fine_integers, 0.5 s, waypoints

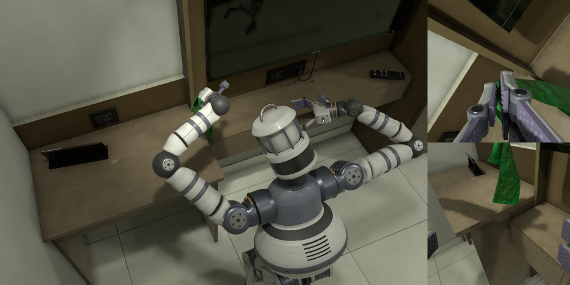R 344 -153 221, 46 82 -36, 84 -53 -13, 120. L 533 142 274, 80 -3 -60, -51 -57 -65, 4. Camera -495 500 1462, 55 -21 -81, -37 -93 -1
34366,-15259,22137,-19375,-9633,-12321,11998,53329,14192,27382,-22083,11815,-11292,357

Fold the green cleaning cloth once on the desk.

34381,-15273,22093,-19386,-9630,-12314,12000,57864,19827,28183,-18725,15499,-10577,0
